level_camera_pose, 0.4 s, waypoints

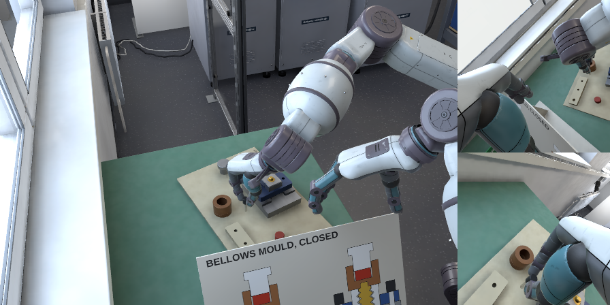R 6 885 847, 0 100 0, -66 0 75, 1, tips 21 41 153, 24 71 155, 9 54 81. L 213 655 604, 0 100 0, 99 0 -14, 119, tips 21 14 152, 30 -130 154, 6 -130 154. Camera 998, -3 65 76, 100 4 0
R502721462500600500434500575001t500500500i500500500m500500500 L553664401500600500599500486119t500500500i500500500m500500500

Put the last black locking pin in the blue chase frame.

R516713478501600500442501581000t502510497i502490497m500501498
